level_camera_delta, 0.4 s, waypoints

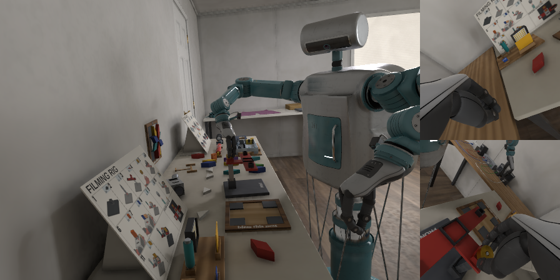R 62 288 1128, -2 100 1, 12 1 -99, 23, tips 16 28 124, 24 65 126, 5 67 125. L 275 299 507, 0 100 0, 97 0 25, 0, tips 14 -44 124, 24 -51 125, 6 -53 125. Base. Camera 454, -2 19 98, 100 8 0

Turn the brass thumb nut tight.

R500501500498563500485t503527490i498486496m500486495 L500500500500500500500t501497499i500502500m500502500 B500500500
